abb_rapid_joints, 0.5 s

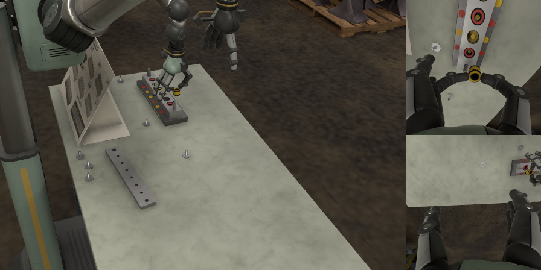R joints -36 138 48 111 -76 35 59, 487 -275 416, 0 0 -100, 0 100 0, 126, tips 0 -75 145, 23 74 147, 0 74 147, -23 74 147. L joints 89 15 -109 99 -71 -4 5, 469 35 125, 0 0 -100, 98 20 0, 19, tips 0 21 129, 23 -78 145, 0 -15 130, -23 -83 143. Torso joints 880. Base. Camera -77 -1306 1008, 36 71 -60, 91 -41 6
T_ROB_R: MoveAbsJ [-35.9,138.1,48.3,111.0,-75.6,34.5,59.1], vmax, fine, tool0;
T_ROB_R: g_MoveTo 126.1;
T_ROB_R: Set_thumb [0.0,-75.3,145.1];
T_ROB_R: Set_index [23.0,73.6,146.7];
T_ROB_R: Set_middle [0.0,73.6,146.7];
T_ROB_R: Set_ring [-23.0,73.7,146.7];
T_ROB_L: MoveAbsJ [89.1,15.4,-109.0,99.1,-70.8,-4.2,4.9], vmax, fine, tool0;
T_ROB_L: g_MoveTo 18.7;
T_ROB_L: Set_thumb [0.0,21.5,129.1];
T_ROB_L: Set_index [23.0,-77.6,144.8];
T_ROB_L: Set_middle [0.0,-14.9,130.4];
T_ROB_L: Set_ring [-23.0,-83.2,143.0];
Set_torso [880.5];
Set_base [0.0,0.0,0.0];

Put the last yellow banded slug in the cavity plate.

T_ROB_R: MoveAbsJ [-35.9,138.1,48.2,110.9,-75.6,34.5,58.9], vmax, fine, tool0;
T_ROB_L: MoveAbsJ [85.9,23.6,-112.1,104.4,-67.6,-9.5,1.4], vmax, fine, tool0;
T_ROB_L: g_MoveTo 3.9;
T_ROB_L: Set_thumb [0.0,17.7,127.5];
T_ROB_L: Set_index [23.0,-77.7,144.7];
T_ROB_L: Set_middle [0.0,-8.4,127.4];
T_ROB_L: Set_ring [-23.0,-80.2,144.5];
Set_base [-0.1,-0.1,0.0];
